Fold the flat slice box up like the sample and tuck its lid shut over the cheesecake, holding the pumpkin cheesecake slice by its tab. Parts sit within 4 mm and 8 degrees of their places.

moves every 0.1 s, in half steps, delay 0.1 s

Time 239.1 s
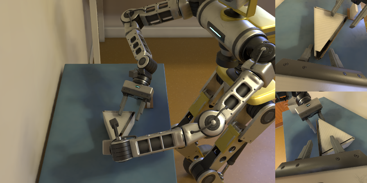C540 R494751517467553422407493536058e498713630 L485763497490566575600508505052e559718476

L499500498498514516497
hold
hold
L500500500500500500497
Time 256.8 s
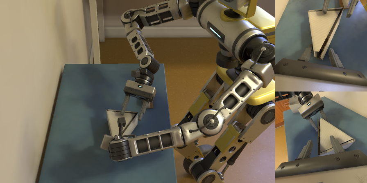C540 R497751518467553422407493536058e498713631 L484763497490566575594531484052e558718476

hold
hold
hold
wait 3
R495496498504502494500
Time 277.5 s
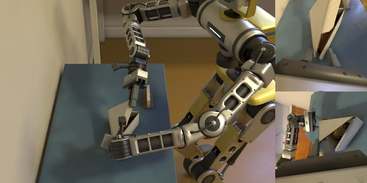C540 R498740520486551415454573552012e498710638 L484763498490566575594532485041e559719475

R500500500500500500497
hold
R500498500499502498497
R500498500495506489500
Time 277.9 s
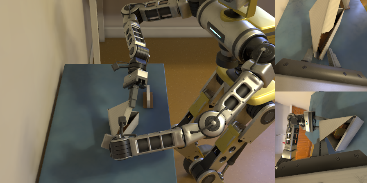C540 R498740520486551415454573551002e498710638 L484763498490566575594532485041e559719475

R501496497491510480500
R501496497491512474500
R501496497491514474500
R501496497491514474500
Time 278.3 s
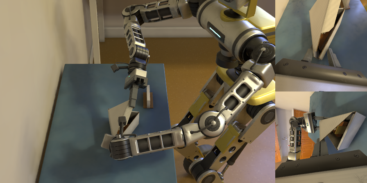C540 R498739519488549414467580550001e499712639 L484763498490566575594532485041e559719475

R501496497490514472500
R499496498490514472500e509516505
R499496498490512476500
R500498500494508485500
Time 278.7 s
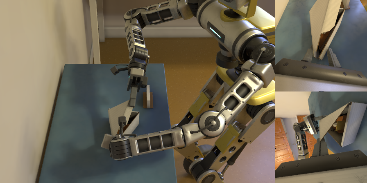C540 R498739519488545411490588546001e501717639 L484763498490566575594532485041e559719475

R500500500498502496500
R500502500505494511500 L500500500
R498504501508490523500
R499504503510488528500
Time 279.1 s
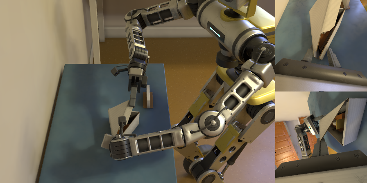C540 R498738519489544411493589545001e502717640 L484763498490566575594531485041e559719475

R499504503510486528500
R499504503510486528500
R499504503510486528500e489474496
R498504501510488528500
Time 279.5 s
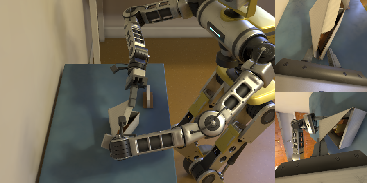C540 R498739519488548413471582550001e500713639 L484763498490566575594532485041e559719475

R496504502510488528500
R497504503510486528500
R497504503509488526500
R498502501507492516500
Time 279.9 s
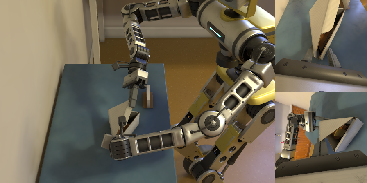C540 R497740520486552416448568551001e498708638 L484763498490566575594532485042e559719475

R500500500502498505521
R502498499495506489500
R501498497491512475500
R499498498494510481500
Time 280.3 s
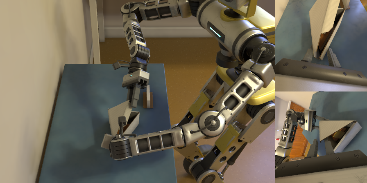C540 R497740520485553416446567552022e498708637 L484763498490566575594532485041e559719475

R500498500497504493500
hold
hold
hold
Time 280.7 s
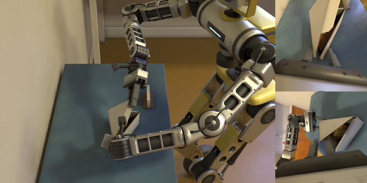C540 R498740520486551415454572552022e499710638 L484763498490566575594532485041e559719475

R500500500500500500495
hold
R500500500500500500495
hold
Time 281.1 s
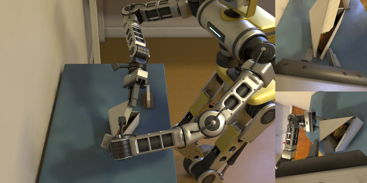C540 R498740520486551415454573552012e499710638 L484763498490566575594532485041e559719475

R500500500500500500497
hold
R500500500500500500497
hold
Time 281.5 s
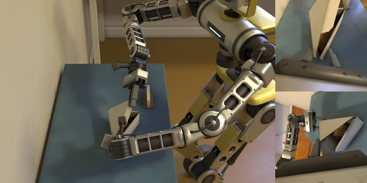C540 R498740520486551415454573552001e499710638 L484763498490566575594532485041e559719475

R500500500500500500497
hold
R499500498497504493500e500500500
R501498497494508481500
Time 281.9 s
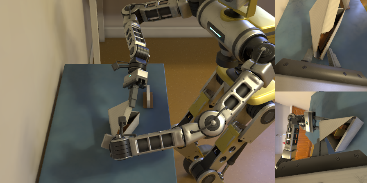C540 R498740520486551415455573551001e499710638 L484763498490566575594532485041e559719475

R501498497491512474500
R503496497489514470500
R503496497489514470500
R501496497489514470500
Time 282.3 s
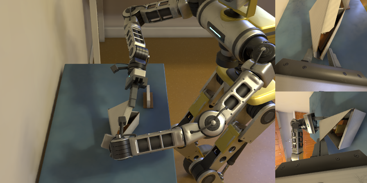C540 R498739519488547413475583549001e500713639 L484763498490566575594532485041e559719475

R501496497489514470500
R501496497489514470500
R501496497489514470500e510518502
R501496497489514470500
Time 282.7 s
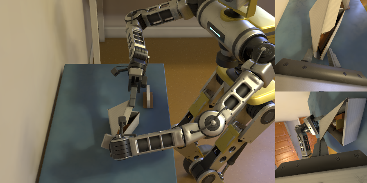C540 R498738518488542410502591542001e503720640 L484763498490566575594532485041e559719475

R499496498492510477500
R499498498497504488500
R500500500502498504500
R501504502506492519500
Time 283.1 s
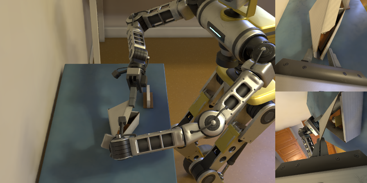C540 R498738518488540409513591539001e504722640 L484763498490566575594532485041e559719475

R501504502510486528500
R501504502511486530500
R499504503511486530500
R499506503511486530500
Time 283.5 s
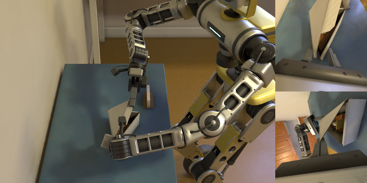C540 R498739519488544411492589545001e502718640 L484763498490566575594532485041e559719475

R499504503511486530500e487470495
R499504503512486532500
R499504503512484532500
R497504503511484530500
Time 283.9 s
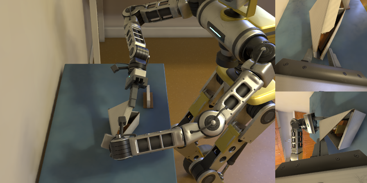C540 R498740519487549414467580550001e500713639 L484763498490566575594532485041e559719476

R496504502511486530500
R498504501511486530500
R498504501510490522500
R498502501505496511500
